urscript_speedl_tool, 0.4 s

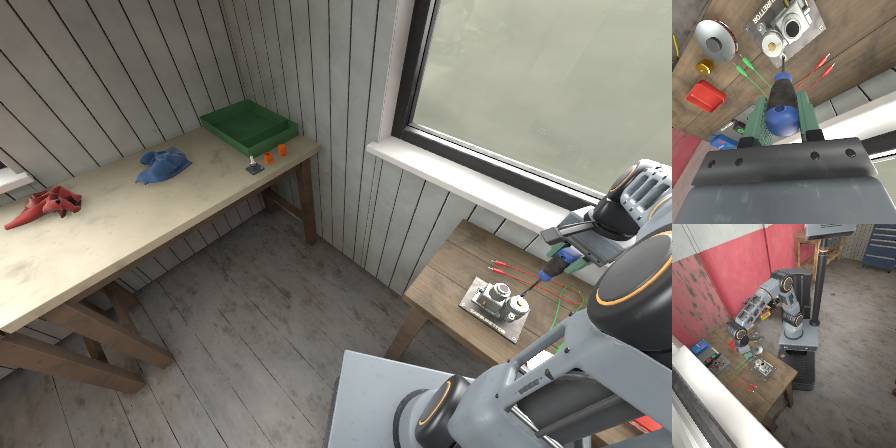R 477 438 287, 1 100 -1, -33 1 94, 31. Base. Head 12 49. Camera 1476, 0 75 66, 100 0 0

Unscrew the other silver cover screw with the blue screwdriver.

speedl(in_tool([0.003, -0.004, 0.000, -0.01, -0.01, -2.25]), a=5)
rq_move(196)
set_base([0.000, 0.000, 0.000])
set_head([0.00, 0.00])
